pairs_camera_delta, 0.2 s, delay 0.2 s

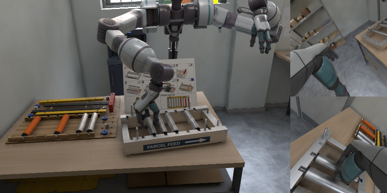R 23 129 1134, 26 87 42, -96 29 -1, 12, tips 21 36 153, 23 81 155, 9 55 79. L 616 -271 1318, 5 91 42, -4 -42 91, 119, tips 21 14 152, 30 -130 154, 6 -130 154. Base. Camera 1512, -5 -91 -42

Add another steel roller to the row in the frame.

R: position x=+0 y=+0 z=+0 rotation rx=-0.1 ry=+0.0 rz=+0.0 grip=+3 thumb thumb_x=+0 thumb_y=-2 thumb_z=+0 index index_x=+0 index_y=+2 index_z=+0 middle middle_x=+0 middle_y=+0 middle_z=+1 | L: position x=+0 y=+0 z=+0 thumb thumb_x=+0 thumb_y=+0 thumb_z=+0 index index_x=+0 index_y=+0 index_z=+0 middle middle_x=+0 middle_y=+0 middle_z=+0 | base forward=+0 left=+0 turn_left=+0.0
